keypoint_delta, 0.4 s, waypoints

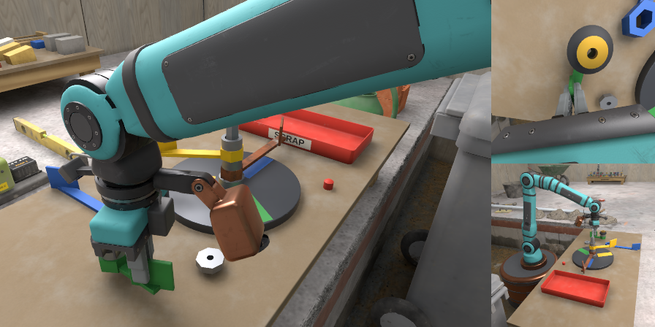R -123 365 338, 0 100 0, 16 0 99, 6. Base. Camera 618, 2 50 86, 100 -3 0

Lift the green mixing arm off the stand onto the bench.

R501520500500500506499500497 B500500500
